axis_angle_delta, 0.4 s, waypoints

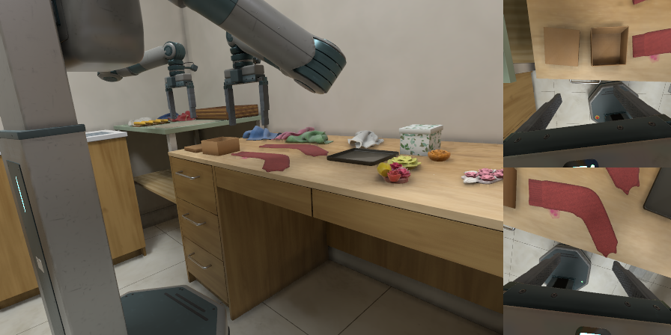R 401 -185 884, 0 0 -100, 0 -100 0, 128. L 465 239 907, 0 0 -100, 0 -100 0, 128. Base. Camera -319 -830 962, 72 65 -23, 65 -75 -9

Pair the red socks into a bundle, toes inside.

right position: 0.0 -0.1 0.0; rotation: 0.77 -0.63 0.10 0.1
left position: 0.0 -0.1 0.1; rotation: 0.82 -0.57 0.05 0.2
base: 8.1 -4.5 -7.7
